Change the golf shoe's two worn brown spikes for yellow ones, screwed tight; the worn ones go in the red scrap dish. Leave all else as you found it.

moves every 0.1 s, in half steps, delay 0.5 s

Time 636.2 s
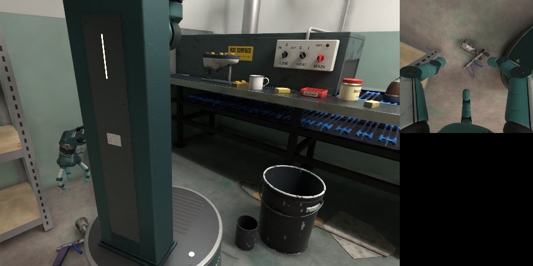C521 R353647483500600500572500430092t500446652i548527652m453527652e422556460

R500462500e500458500
R500460500e500460500
R500460500e500460500
R500460500e501460498
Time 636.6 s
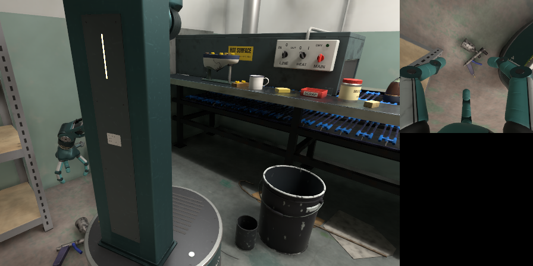C521 R353638483500600500572500430092t500446652i548527652m453527652e422548460

R500460500e500460500
R500460500e500460500
R501462498e500458500
R500466500e494454501
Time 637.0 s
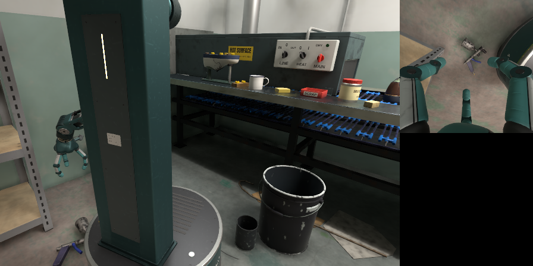C521 R353630483500600500572500430092t500446652i548527652m453527652e422540460

R500472500e486448502
R500478500e490462503
R500484500e497480500
R500492500e501494498
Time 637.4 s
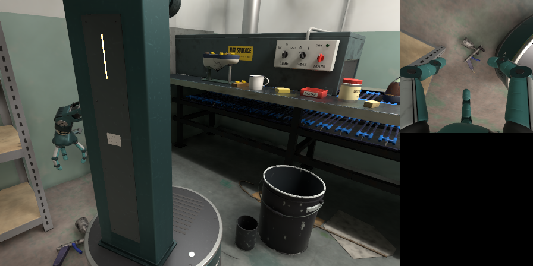C521 R353621483500600500572500430092t500446652i548527652m453527652e422531460

hold
hold
hold
R500496500e500496500
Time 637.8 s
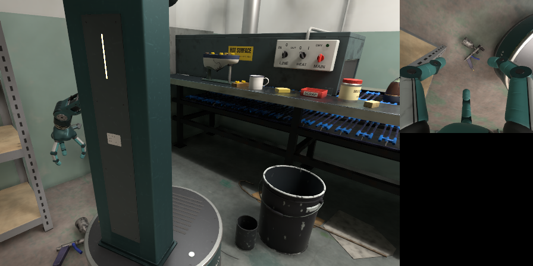C521 R353616483500600500572500430092t500446652i548527652m453527652e420522460

R500490500e500490500
R500482500e500482500
R500474500e500476500
R500468500e500468500
R500462500e501464498
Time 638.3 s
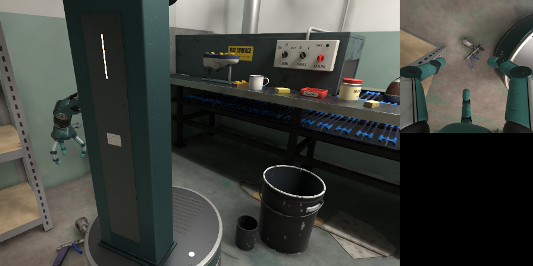C521 R353615483500600500572500430092t500446652i548527652m453527652e420521460

R500456500e506464499
R500450500e511468498
R500450500e511468498
R500456500e506464499
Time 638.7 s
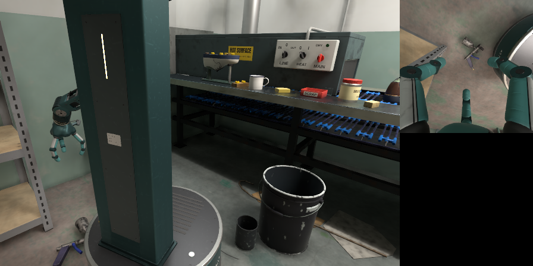C521 R353611483500600500572500430092t500446652i548527652m453527652e420517460

R502462501e501462498
R500462500e500460500
R500462500e498458499
R500460500e500458500
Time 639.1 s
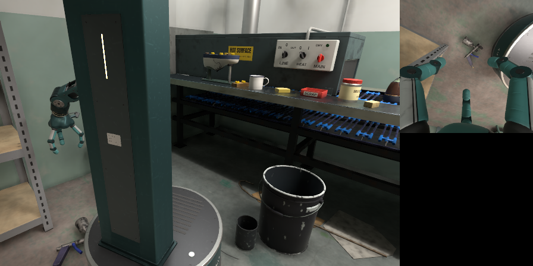C521 R353601483500600500572500430092t500446652i548527652m453527652e421510460

R500458500e503460500
R500460500e501460498
R500462500e500460500
R500462500e500460500
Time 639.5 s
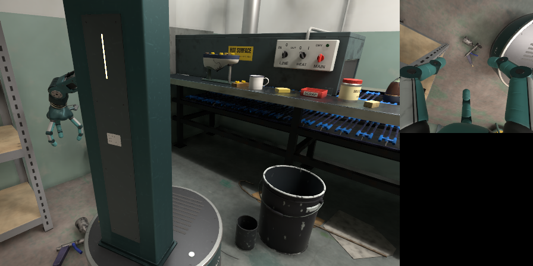C521 R353592483500600500572500430092t500446652i548527652m453527652e422502460

R500462500e500460500
R500462500e500460500
R500460500e503462500
R500460500e503462500
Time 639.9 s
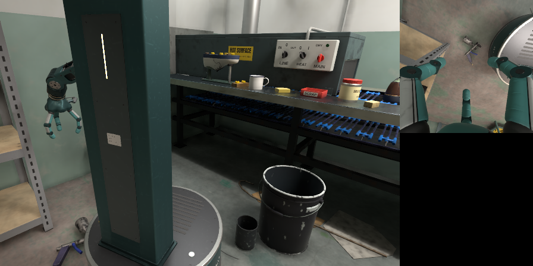C521 R353584483500600500572500430092t500446652i548527652m453527652e422494460

R501464498e500460500
R500464500e498460499
R500460500e500462500
R500460500e503462500
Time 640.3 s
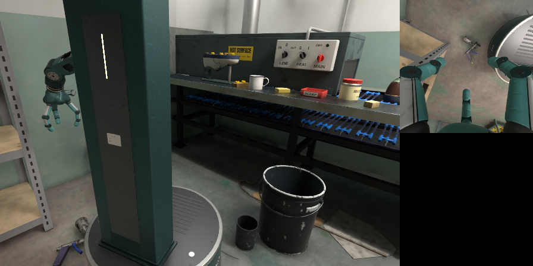C521 R353576483500600500572500430092t500446652i548527652m453527652e422485460

R502460501e503462500
R500460500e500460500
R500460500e500458500
R500462500e498458499
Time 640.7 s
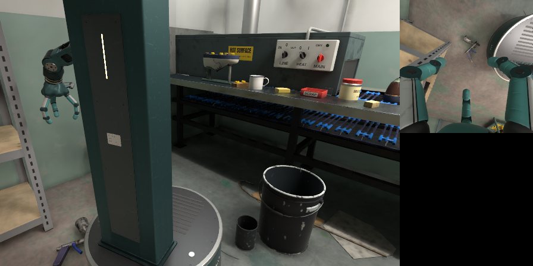C521 R353567483500600500572500430092t500446652i548527652m453527652e422477460

R500462500e497458500
R500460500e500460500
R500460500e500460500
R501460498e503460500
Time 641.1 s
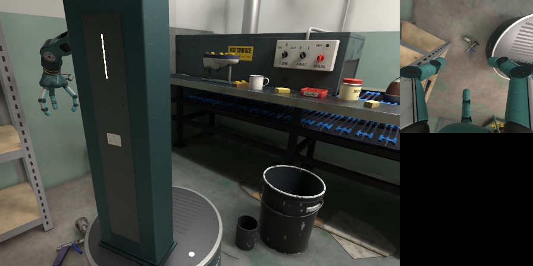C521 R353559483500600500572500430092t500446652i548527652m453527652e422469460

R500458500e503460500
R500458500e501460498
R500460500e500458500
R500460500e500458500
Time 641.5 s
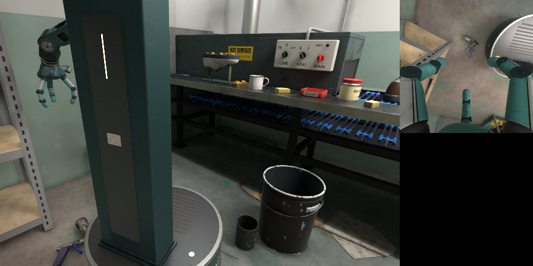C521 R353550483500600500572500430092t500446652i548527652m453527652e422460460

R500460500e500460500
R500460500e500460500
R500462500e500460500
R500462500e500460500
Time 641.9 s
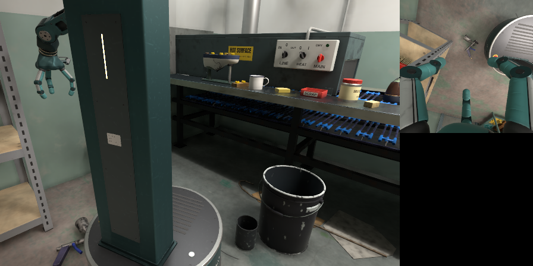C521 R353542483500600500572500430092t500446652i548527652m453527652e422452460

R500462500e500460500
R500464500e497458500
R500470500e492454501
R500476500e489456502
